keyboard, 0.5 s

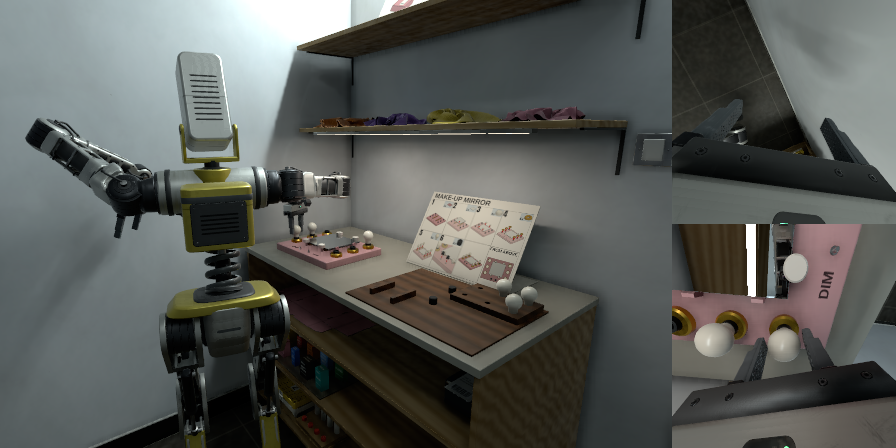R -178 412 1672, 0 100 0, -55 0 -83, 50. L -742 325 1343, -34 94 0, -1 0 100, 110. Base. Camera 493, 0 22 97, 100 1 0

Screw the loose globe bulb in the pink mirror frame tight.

R> r1 q19 x2
